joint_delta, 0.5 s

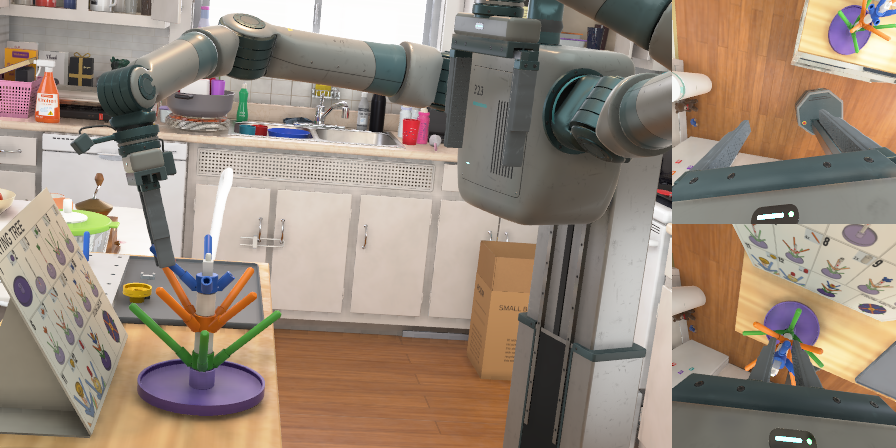R joints 98 8 -111 56 126 -77 48, 703 5 1102, -21 22 -95, -15 -97 -20, 29. L joints 124 70 -88 124 120 -111 60, 402 381 1343, 0 0 -100, 0 -100 0, 128. Torso joints 854. Camera 1136 1488 1519, -43 -88 -22, -90 42 9

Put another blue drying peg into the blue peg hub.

R525516515486502456489503
